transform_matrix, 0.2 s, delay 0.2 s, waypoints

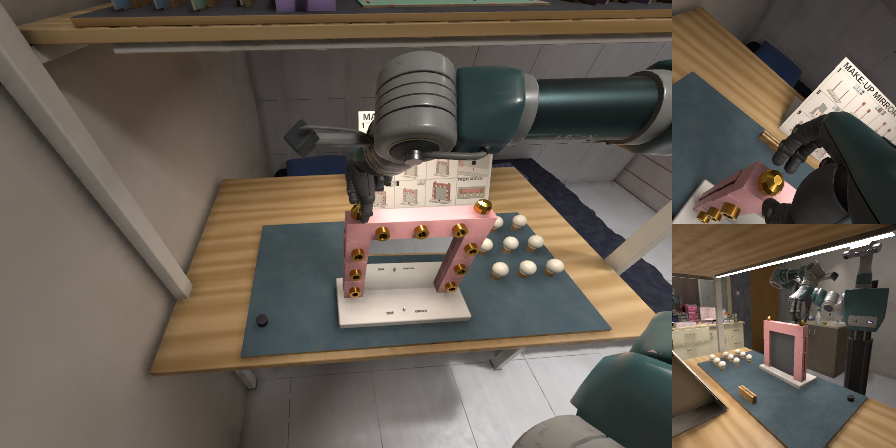R 443 -167 297, 0 -1 -100, 99 -16 0, 32, tips 15 23 124, 24 70 125, 6 70 125, -10 40 65, -22 40 58. Base. Head -17 45. Camera 130 -28 592, 68 -21 -71, -29 -96 0
matrix: 0.158 0.987 -0.005 0.443 0.987 -0.158 -0.006 -0.167 -0.007 -0.004 -1.000 0.297; gripper: 0.032; thumb: 0.015 0.023 0.124; index: 0.024 0.070 0.125; middle: 0.006 0.070 0.125; ring: -0.010 0.040 0.065; little: -0.022 0.040 0.058
base: 0.000 0.000 0.000
head: -0.299 0.780

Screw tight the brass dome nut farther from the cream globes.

matrix: -0.136 0.991 0.005 0.445 0.991 0.136 0.003 -0.168 0.002 0.005 -1.000 0.288; gripper: 0.031; thumb: 0.014 0.024 0.124; ring: -0.010 0.040 0.066; little: -0.021 0.039 0.058
